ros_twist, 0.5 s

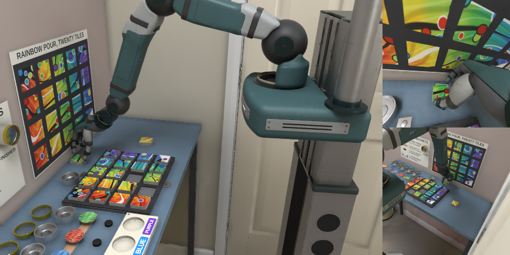R 682 -73 32, 22 31 -93, 81 -59 0, 33, tips 15 14 124, 15 80 125, 7 44 74. Base. Camera 227 899 593, 7 -91 -41, -100 -9 2

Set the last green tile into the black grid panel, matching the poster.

twist: {linear: {x: -0.001, y: 0.000, z: -0.026}, angular: {x: 0.00, y: 0.00, z: 0.00}}
gripper: {position: 0.036}
thumb: {thumb_x: 0.000, thumb_y: 0.006, thumb_z: 0.000}
index: {index_x: 0.000, index_y: -0.005, index_z: 0.000}
middle: {middle_x: 0.000, middle_y: 0.000, middle_z: 0.000}
cmd_vel: {linear: {x: 0.000, y: 0.000}, angular: {z: 0.000}}
